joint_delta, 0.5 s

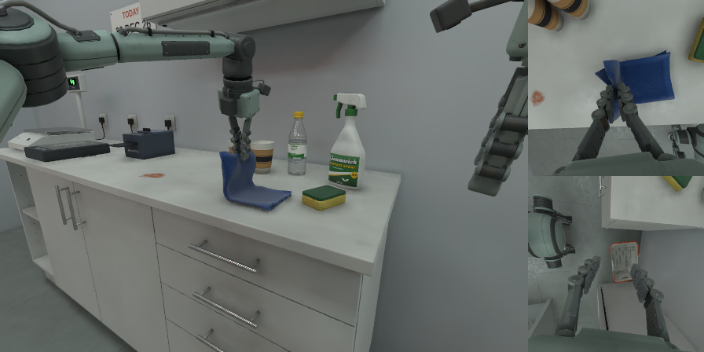R joints 138 24 -99 88 -57 91 -17, 509 -23 172, 23 10 -97, 96 -17 21, 60. L joints -39 138 45 66 110 -84 10, 663 432 120, 30 20 -93, 1 -98 -21, 7. Torso joints 224. Camera 148 49 232, 82 50 -27, 52 -85 0

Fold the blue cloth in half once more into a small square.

L464528557621383483640499
